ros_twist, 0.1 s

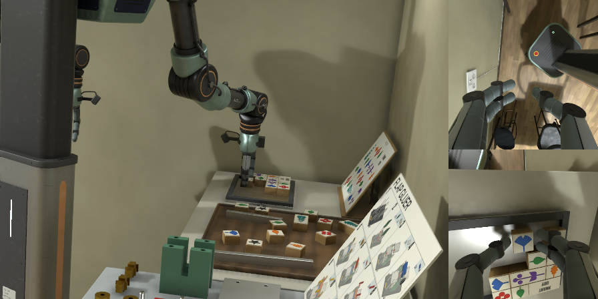R 545 -180 36, 17 9 -98, 87 46 19, 40, tips 0 -29 145, 12 28 147, -12 28 146. L 221 230 118, 0 0 -100, -82 -58 0, 25, tips 0 22 145, 12 -21 146, -12 -21 146. Base. Camera -1197 -1247 560, 81 54 -21, 57 -82 9

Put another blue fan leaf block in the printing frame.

right_twist: {linear: {x: 0.057, y: 0.020, z: 0.010}, angular: {x: 0.06, y: -0.17, z: -0.01}}
right_gripper: {position: 0.041}
right_thumb: {thumb_x: 0.000, thumb_y: 0.000, thumb_z: 0.000}
right_index: {index_x: 0.000, index_y: 0.000, index_z: 0.000}
right_middle: {middle_x: 0.000, middle_y: 0.000, middle_z: 0.000}
left_twist: {linear: {x: -0.004, y: -0.002, z: 0.001}, angular: {x: 0.00, y: 0.00, z: 0.00}}
left_gripper: {position: 0.026}
left_thumb: {thumb_x: 0.000, thumb_y: 0.000, thumb_z: 0.000}
left_index: {index_x: 0.000, index_y: 0.000, index_z: 0.000}
left_middle: {middle_x: 0.000, middle_y: 0.000, middle_z: 0.000}
cmd_vel: {linear: {x: 0.000, y: 0.000}, angular: {z: 0.00}}
